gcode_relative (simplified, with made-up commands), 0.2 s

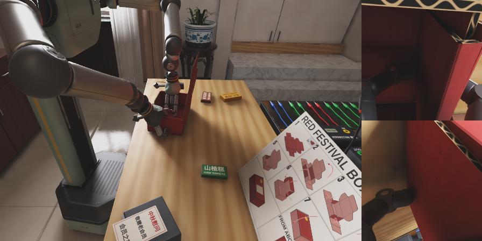R 471 -106 26, 45 38 -81, -13 92 36, 12, tips 0 -17 126, 23 80 143, 0 12 129, -23 79 145. L 465 117 11, 7 10 -99, 4 99 10, 5, tips 0 13 127, 23 -103 128, 0 -9 128, -23 -100 131. Base. Camera 619 -817 586, -10 81 -58, 99 15 3

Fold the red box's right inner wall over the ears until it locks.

T1 G91 G1 X-0.5 Y0.0 Z-5.4 A0.0 B0.0 C0.0 S0.0
T1 M100 (index) 0.0 -1.1 1.0
T1 M100 (middle) 0.0 -0.1 0.9
T1 M100 (ring) 0.0 -1.0 0.2
T2 G91 G1 X0.0 Y0.0 Z0.0 A0.0 B0.0 C0.0 S0.0
